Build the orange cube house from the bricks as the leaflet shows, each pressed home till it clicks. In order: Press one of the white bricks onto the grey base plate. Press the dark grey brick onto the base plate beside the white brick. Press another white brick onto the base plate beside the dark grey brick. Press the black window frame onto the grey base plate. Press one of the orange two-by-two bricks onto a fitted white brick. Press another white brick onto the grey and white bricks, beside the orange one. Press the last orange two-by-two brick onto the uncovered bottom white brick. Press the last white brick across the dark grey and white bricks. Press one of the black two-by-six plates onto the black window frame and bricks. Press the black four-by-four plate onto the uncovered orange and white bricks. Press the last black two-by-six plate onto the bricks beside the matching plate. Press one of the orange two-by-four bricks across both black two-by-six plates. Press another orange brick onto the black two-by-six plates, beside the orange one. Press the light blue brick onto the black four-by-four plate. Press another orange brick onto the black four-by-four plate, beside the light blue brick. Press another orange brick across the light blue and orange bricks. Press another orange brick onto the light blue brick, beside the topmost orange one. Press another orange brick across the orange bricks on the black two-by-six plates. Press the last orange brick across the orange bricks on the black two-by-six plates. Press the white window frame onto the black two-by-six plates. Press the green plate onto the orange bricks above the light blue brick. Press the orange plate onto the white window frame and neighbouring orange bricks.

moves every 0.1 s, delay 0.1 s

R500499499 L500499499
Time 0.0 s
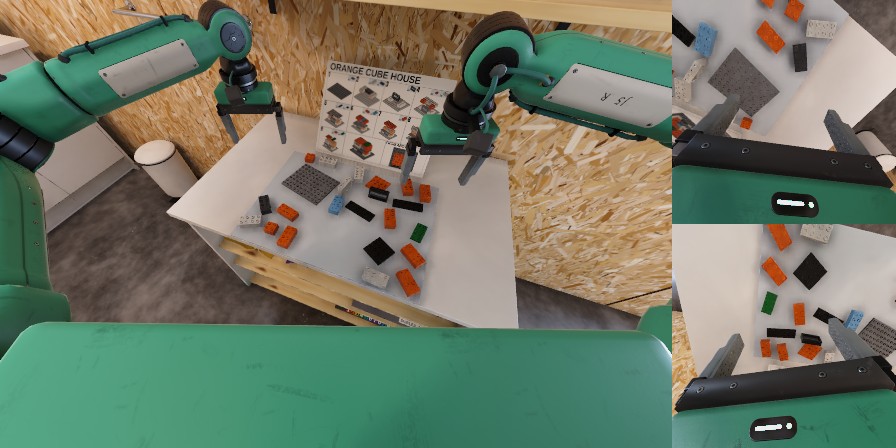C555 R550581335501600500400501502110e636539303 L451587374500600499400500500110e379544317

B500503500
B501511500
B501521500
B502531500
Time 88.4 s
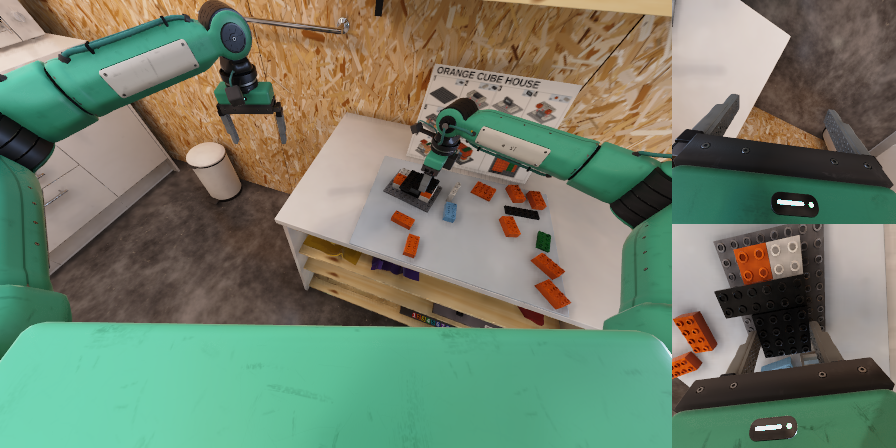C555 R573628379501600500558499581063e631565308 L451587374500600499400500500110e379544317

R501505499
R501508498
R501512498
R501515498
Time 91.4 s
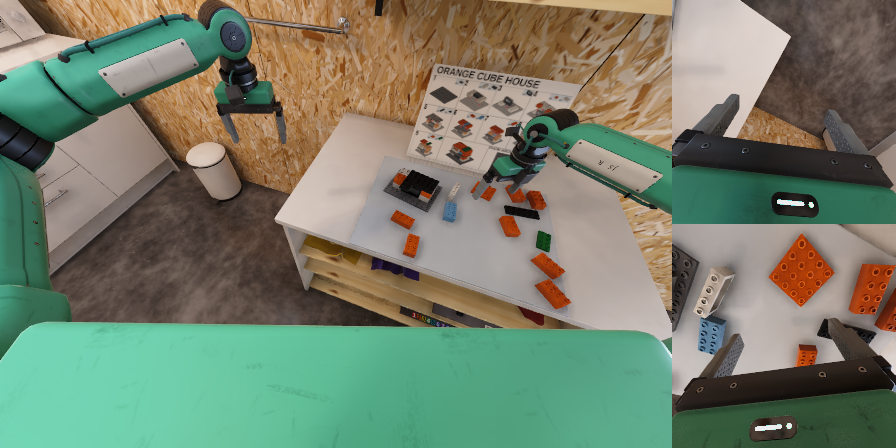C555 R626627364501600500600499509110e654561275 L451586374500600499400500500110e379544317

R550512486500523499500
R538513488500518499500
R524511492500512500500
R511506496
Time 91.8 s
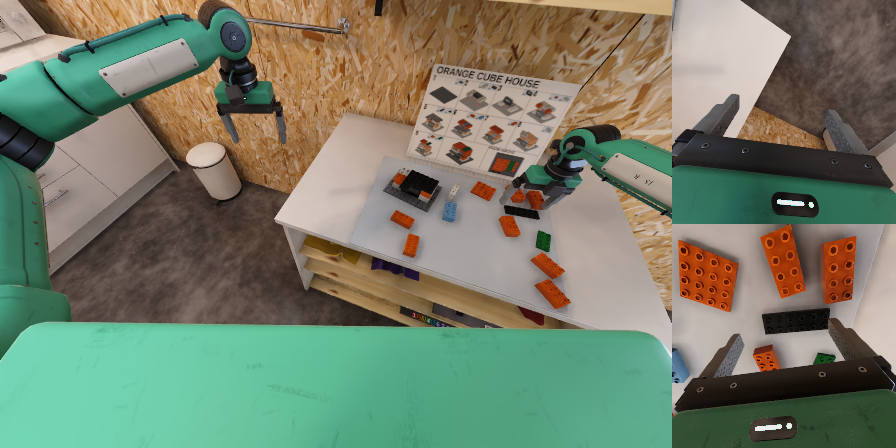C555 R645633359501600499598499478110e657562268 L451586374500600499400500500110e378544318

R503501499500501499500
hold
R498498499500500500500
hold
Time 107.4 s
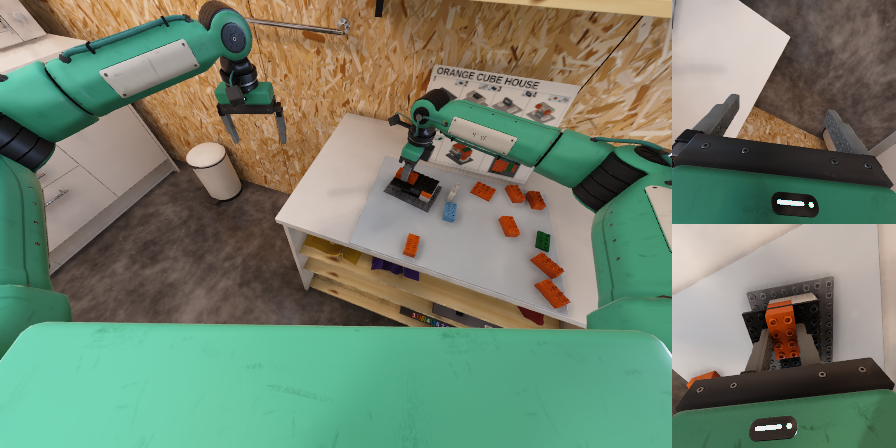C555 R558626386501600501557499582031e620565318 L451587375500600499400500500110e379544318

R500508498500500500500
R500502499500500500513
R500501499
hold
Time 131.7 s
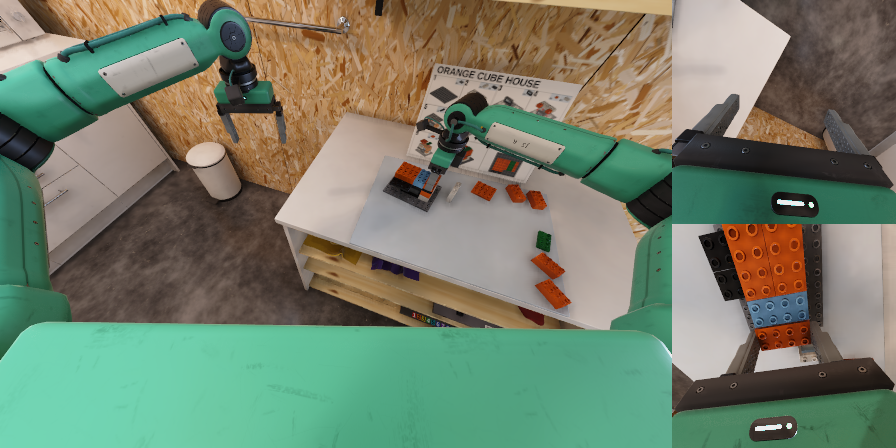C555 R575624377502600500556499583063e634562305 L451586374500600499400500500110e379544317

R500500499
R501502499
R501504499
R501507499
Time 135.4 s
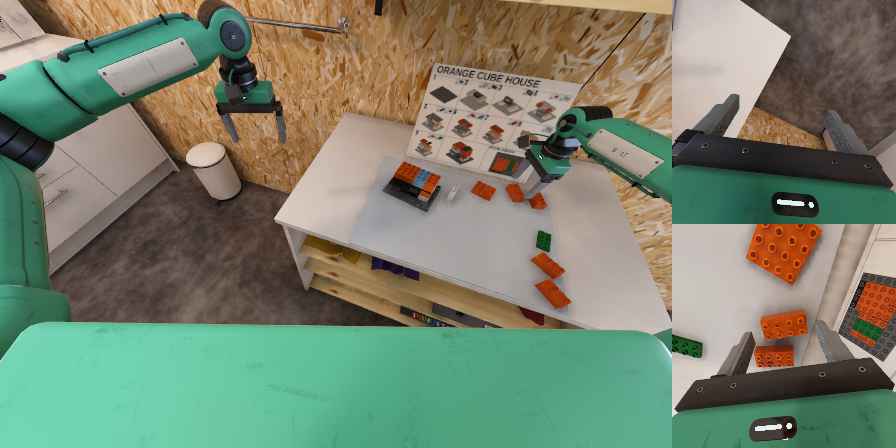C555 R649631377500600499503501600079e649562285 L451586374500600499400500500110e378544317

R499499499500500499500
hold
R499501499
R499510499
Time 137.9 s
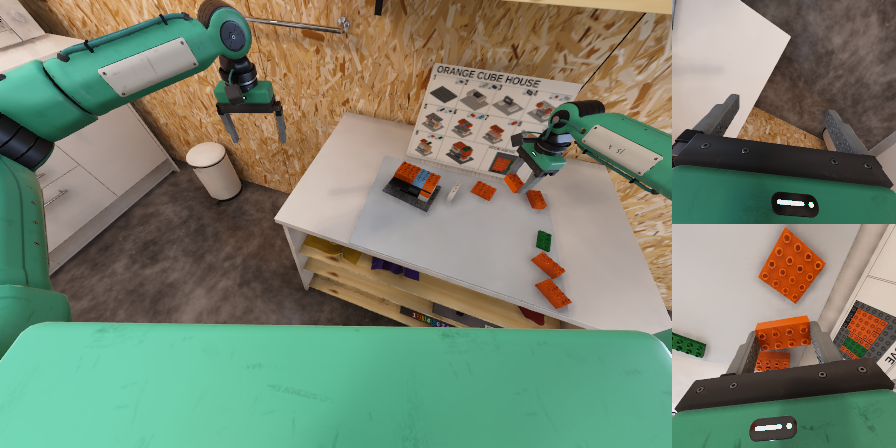C555 R636625378501600500485501599063e649560286 L451586374500600499400500500110e379544317

R444488503500480500500
R443489503499479501500
R444488503499479501500
R444488503500479500500
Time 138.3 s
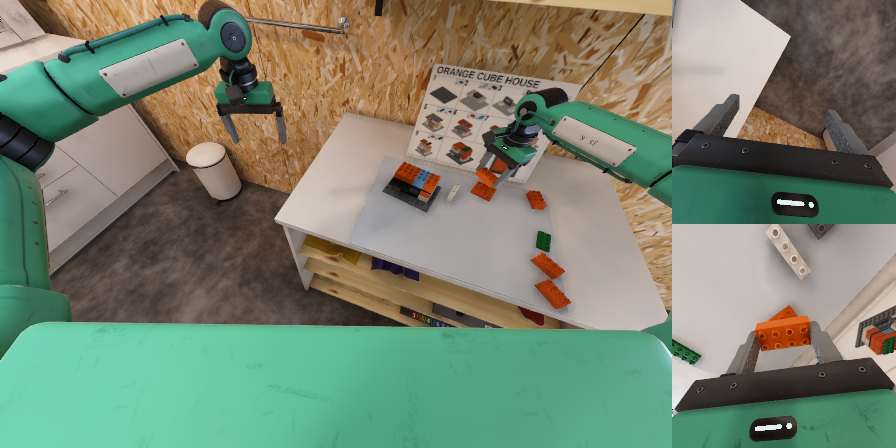C555 R612621380501600499454501589063e644559293 L451587374500600499400500500110e379544317

R445488503500480500500
R444488503500479500500
R444492503500479500500
R447497502500480501500e478499524
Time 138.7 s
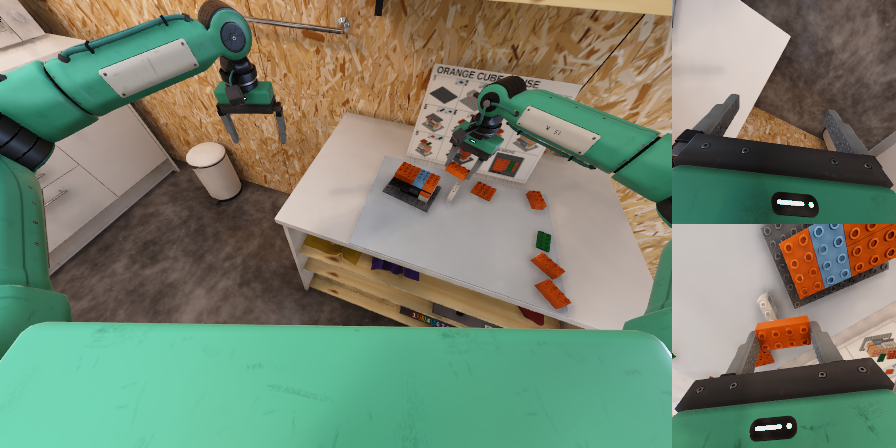C555 R587616382502600500428502570063e636559303 L451587374500600499400500500110e379544317

R459503501500485501500
R472506501500490500500
R486504500500495500500
hold
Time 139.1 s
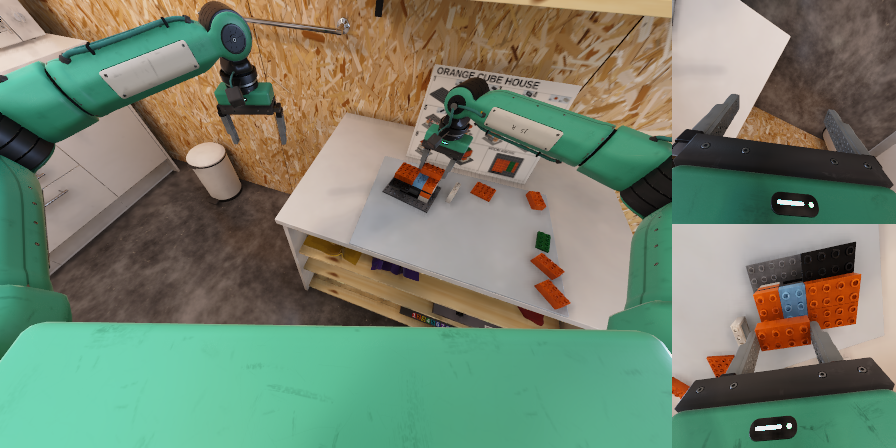C555 R574619382502600499418502557063e631560309 L451587374500600499400500500110e379544317

R500499499
hold
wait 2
R500502499500499500500
R501504499
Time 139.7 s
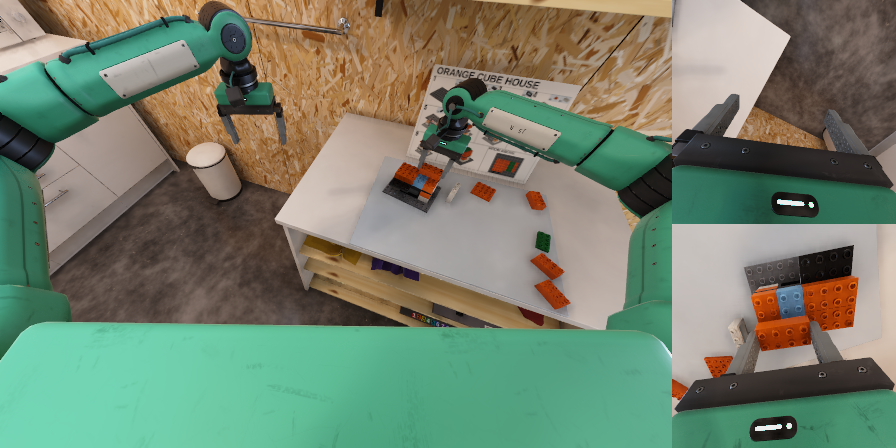C555 R574619382501600499418501557063e631560309 L451587374500600499400500500110e379544317

R501503499
R502500498
R501500499
R500500501
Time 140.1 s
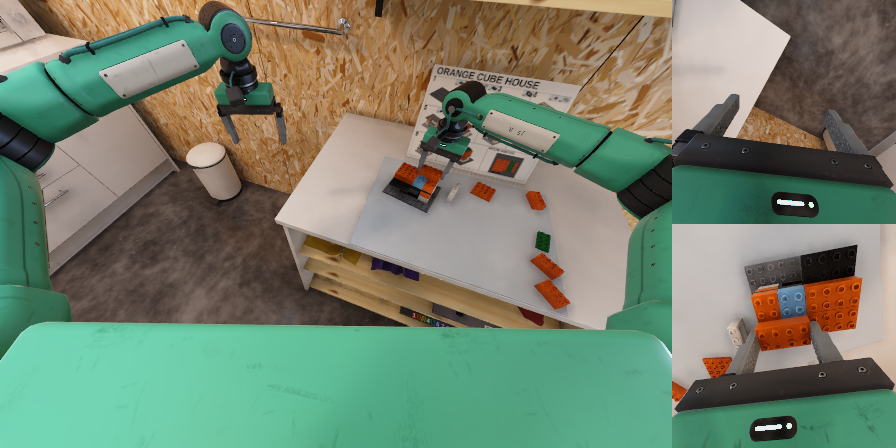C555 R574620382501600500417501556063e631561309 L451587374500600499400500500110e379544317

R498500501
R497500500
R498500498501500501500
R498500497
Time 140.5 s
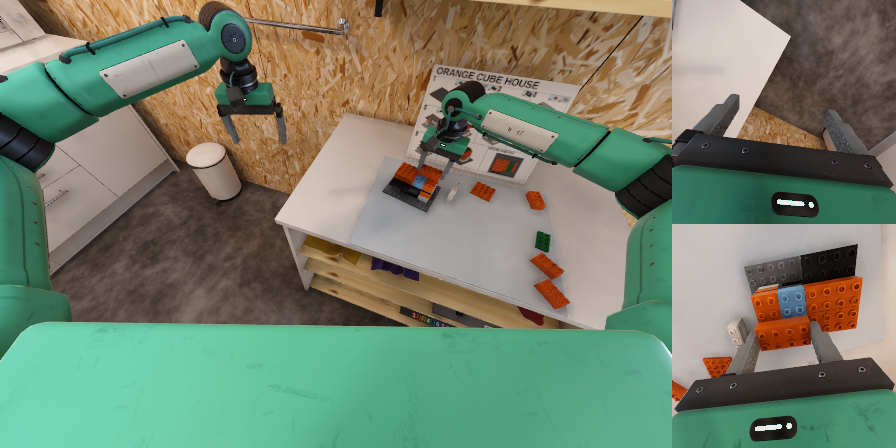C555 R574620383501600499417501556063e631561309 L451587374500600499400500500110e379544317

R500500498
hold
R500502499
R500505499
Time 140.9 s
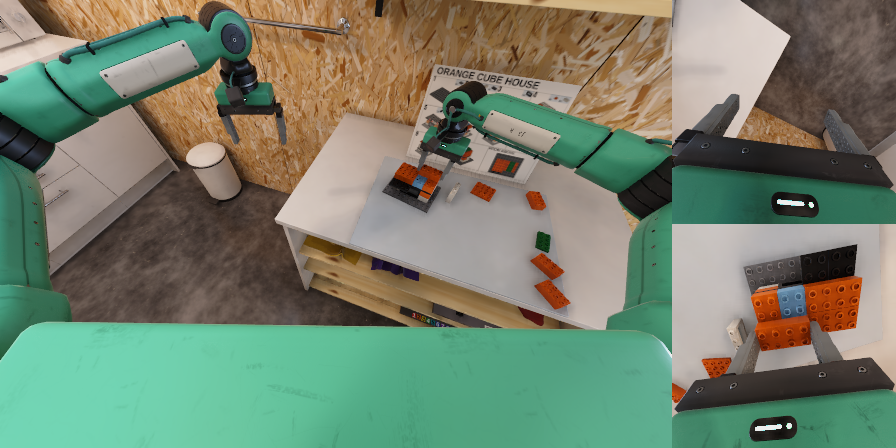C555 R574620382501600500417500556063e631561308 L451587374500600499400500500110e379544317

R500508499
R500512499
R500515498
R501516498
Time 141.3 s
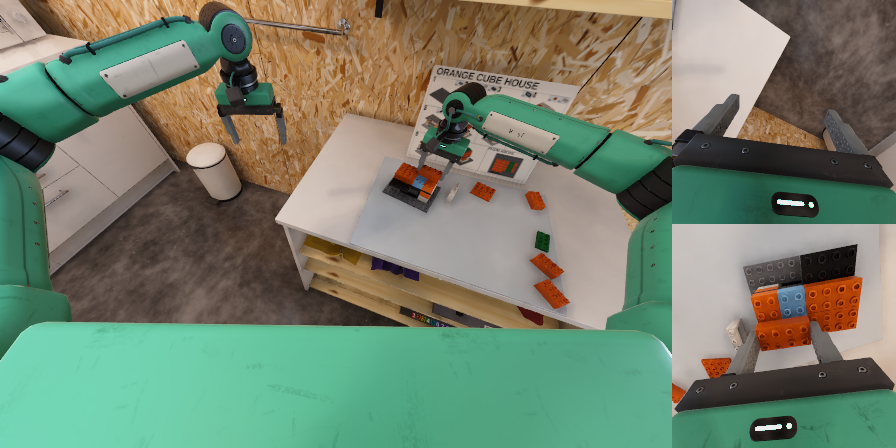C555 R574621383500600501417500556063e631561309 L451587375500600499400500500110e379544318

hold
R501515498
hold
hold
R500508499
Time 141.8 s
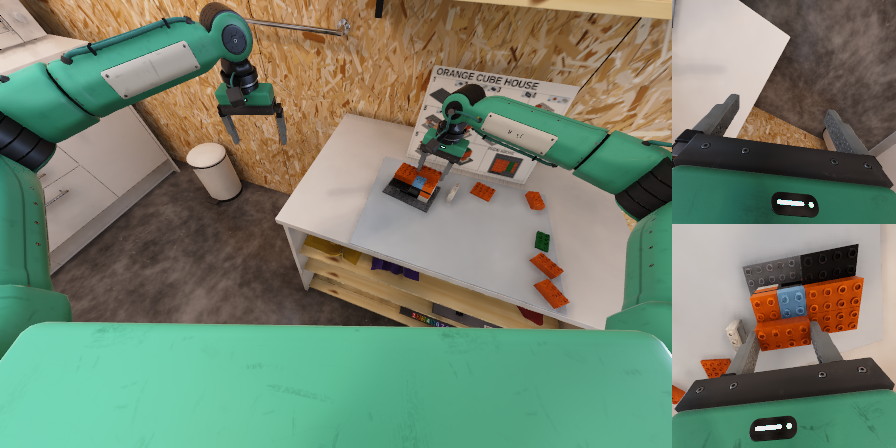C555 R575621383500600501417500556063e631562309 L451587375500600499400500500110e379544318

R500502499500500500513
R499500499
hold
hold
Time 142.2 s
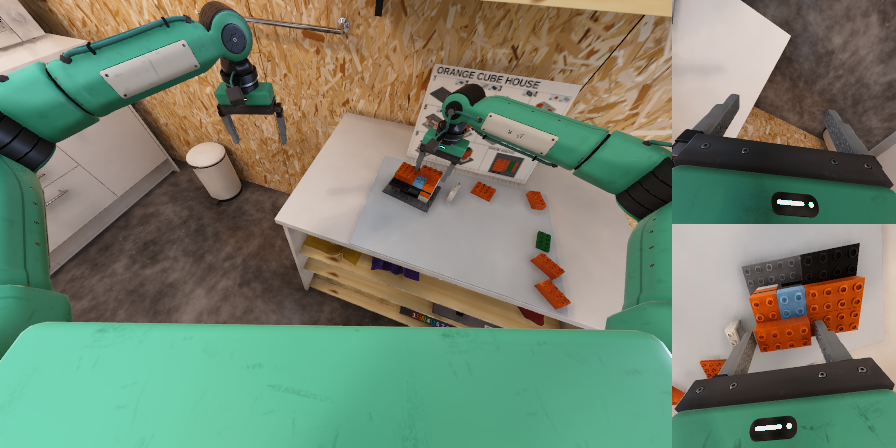C555 R574622382500600500417500556076e631561308 L451587374500600499400500500110e379544317

hold
hold
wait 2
R500499499
hold
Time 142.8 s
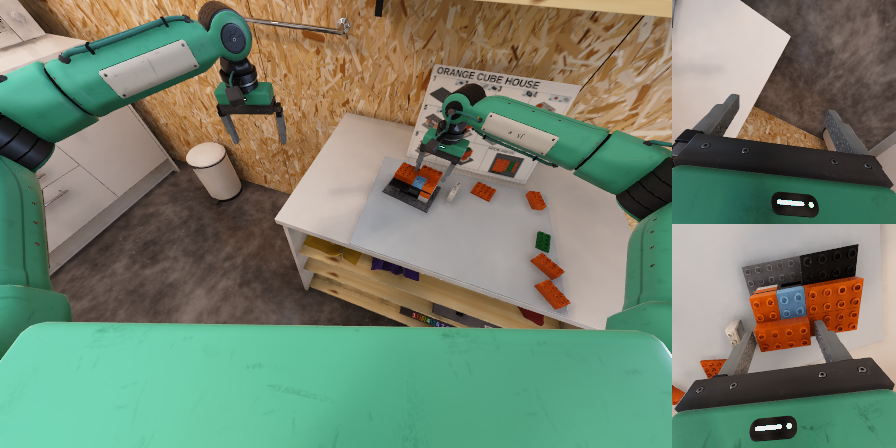C555 R574621382500600500417500556076e631561308 L451587374500600499400500500110e379544317

R501500499
hold
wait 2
R500488499
R502479496
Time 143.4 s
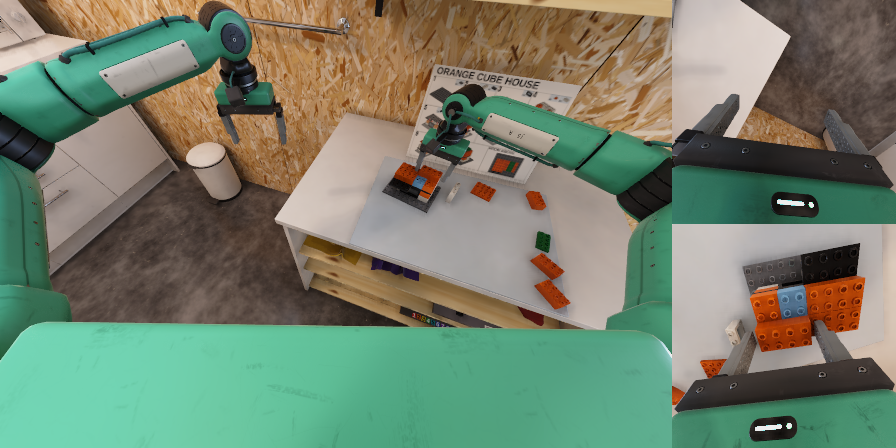C555 R574621382500600500417500556076e631561308 L451587374500600499400500500110e379544317

R514479484500502500500
R527486470500505500500
R537494461500508500500
R542500456500508500500
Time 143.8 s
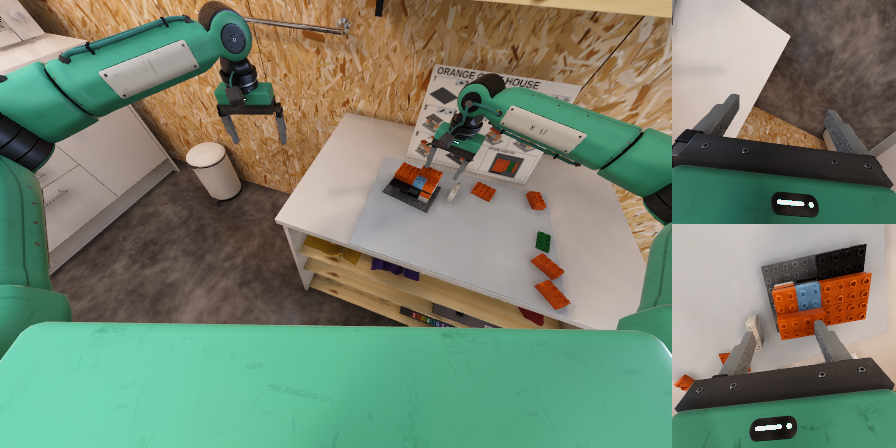C555 R583614374500600501420500560076e642558297 L451587374500600499400500500110e379544317

R543506455499508500500
R542509455499509500503
R541511456499509500500
R541511456499508500500
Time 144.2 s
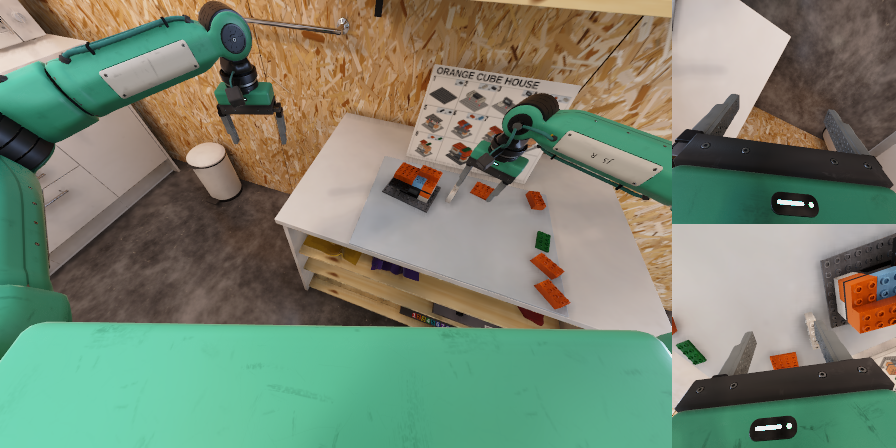C555 R602617354501600501429500571079e655558274 L451587374500600499400500500110e379544317

R541510456500508500500
R542510456500508500500
R542510456499508500500
R541511456499508499500
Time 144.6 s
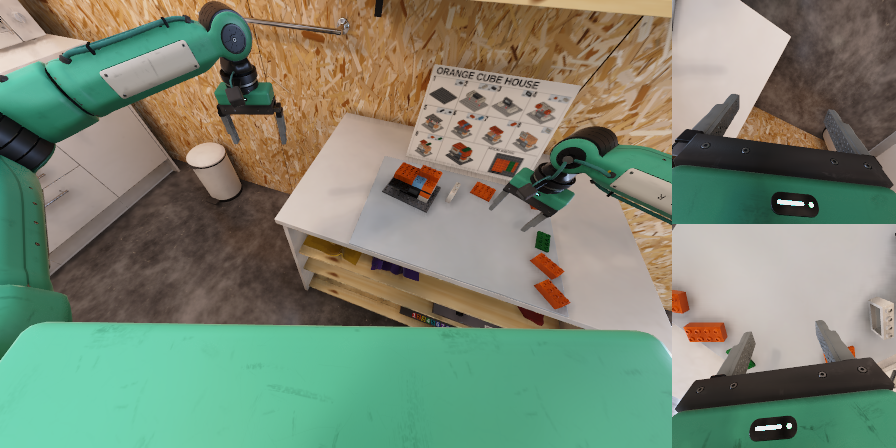C555 R621622335500600500439500579079e662556248 L451587374500600499400500500110e379544318

R540513457500508499500
R538515460500508500500e501493454
R529515469499506500500e500496468
R519513479499504500500e500499481
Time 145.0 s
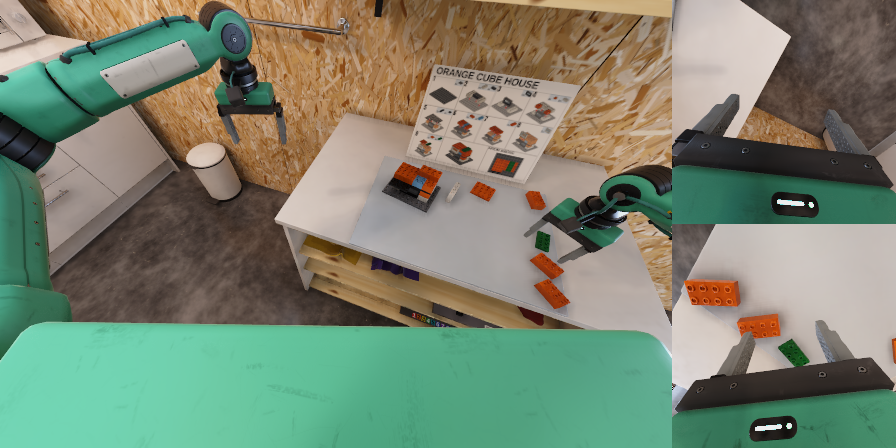C555 R638628317500600500449500586079e662552228 L451586375500600499400500500110e379544318

R509507490
R502501497
hold
hold
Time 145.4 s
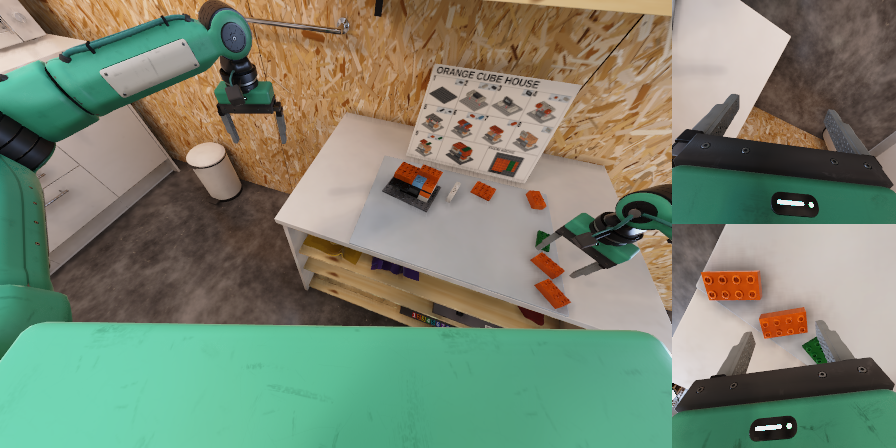C555 R642631313500600499450501587079e662552226 L451587375500600499400500500110e379544318

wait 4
R498499499
hold
hold
hold
R499510499
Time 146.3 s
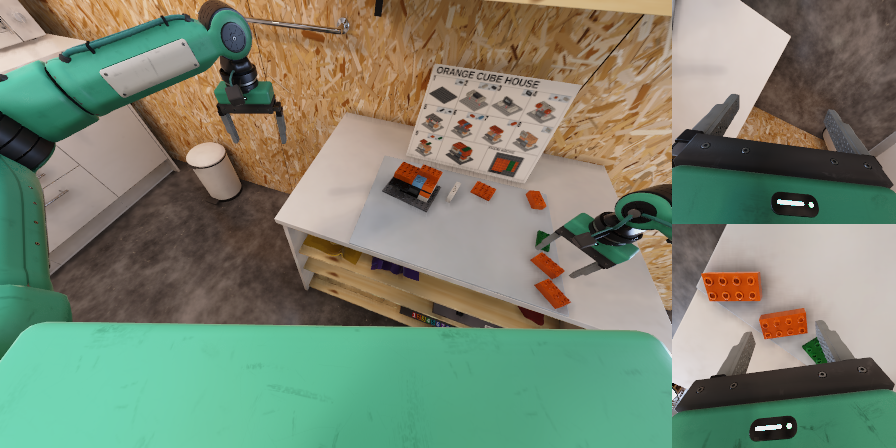C555 R641631313500600499450501587079e662552226 L451587375500600499400500500110e379544318

R499520499501501500500
R500517500
R500507500
hold
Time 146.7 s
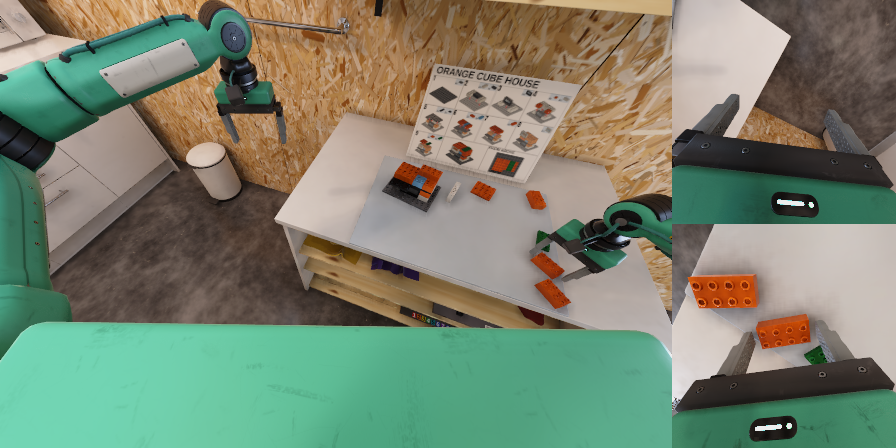C555 R642638313500600500451501587079e662552228 L451587375500600499400500500110e379544318

hold
R499499499500500499460
R499499500500500499460
R499499500500500500460
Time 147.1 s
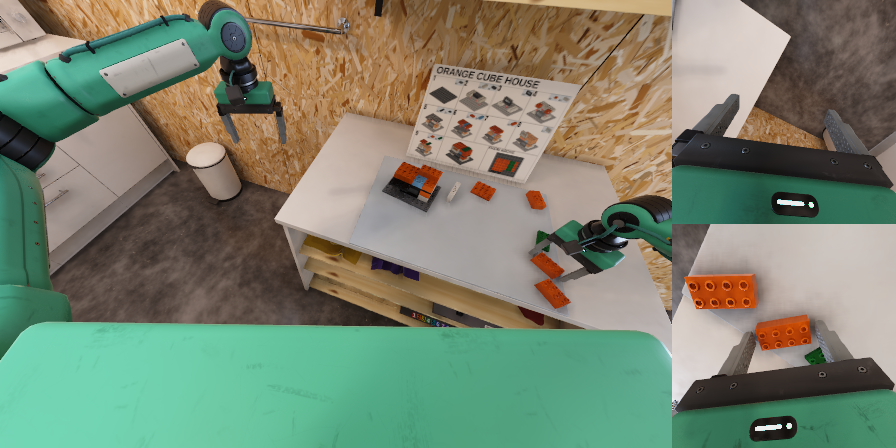C555 R642638313501600500451501587063e662552228 L451587375500600499400500500110e379544318

R499499499500500500490
R499499499500500500490
R499499499500500500490
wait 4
R500486499
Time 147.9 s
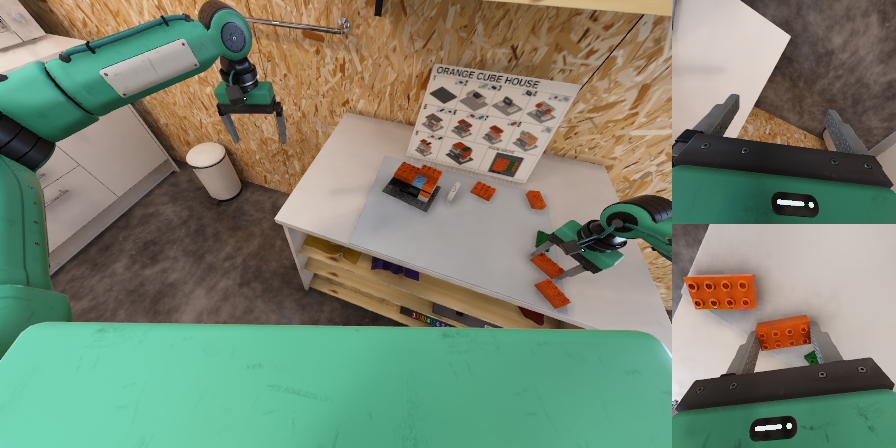C555 R642638313501600500451501587063e662552228 L451587375500600499400500500110e379544318

R497474501500499500500
R485471510500497500500
R472474522500495500500
R462479532500493500500
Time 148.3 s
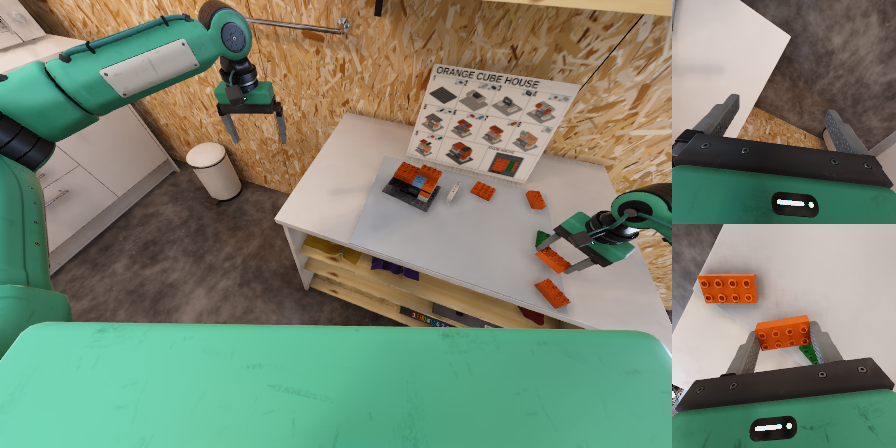C555 R637628317501600500448501586063e662553232 L451586375500600499400500500110e379544318

R456484537500492500500
R454486539500492500500
R454486539501492500500
R454486538501492500500e488503559
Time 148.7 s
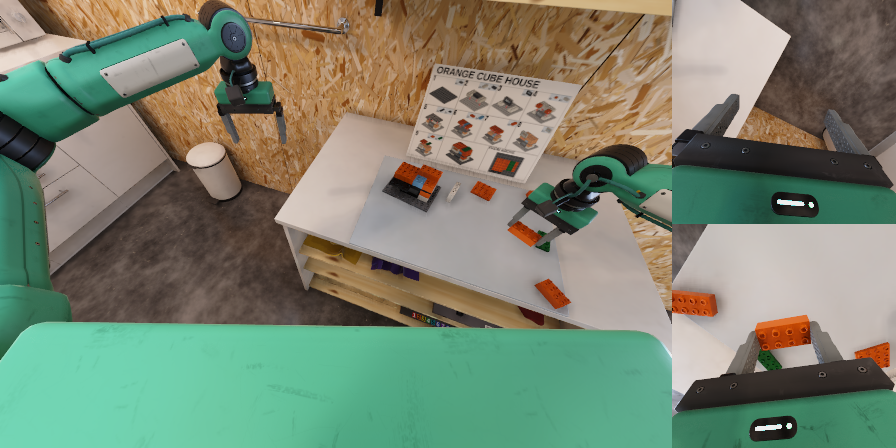C555 R618621333501600499439501579063e661557255 L451587375500600499400500500110e379544318

R453486538500492500500
R453485538500491500500
R454487537501492500500
R454486538501492500500
